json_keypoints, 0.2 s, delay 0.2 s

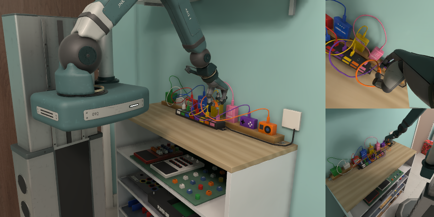R 165 550 109, -9 3 -100, 34 94 0, 4, tips 18 33 107, 18 59 109, 7 45 63. Base. Camera 743 -430 376, -65 73 -24, 75 67 1
{"arm": {"points": [175.6, 545.5, 228.1, 160.7, 538.3, 108.6, 169.0, 560.9, 108.6], "thumb": [17.9, 32.9, 106.7], "index": [18.4, 59.2, 109.0], "middle": [6.6, 44.8, 62.7]}, "base": [0.0, 0.0, 0.000]}

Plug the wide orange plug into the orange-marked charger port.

{"arm": {"points": [126.8, 563.1, 201.1, 112.5, 556.4, 81.7, 117.8, 575.7, 81.7], "thumb": [19.7, 48.9, 98.1], "index": [21.5, 42.5, 98.7], "middle": [6.6, 44.8, 62.6]}}
